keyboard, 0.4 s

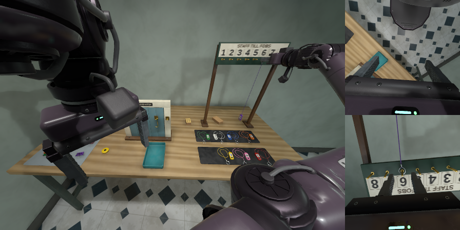R 512 101 678, 2 17 98, -100 0 2, 40. L -108 193 142, 0 100 0, -74 0 -67, 110. Base. Head -42 34. Camera 608, 0 56 83, 100 0 0

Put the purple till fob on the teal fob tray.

R> d2 f7 w29 x4
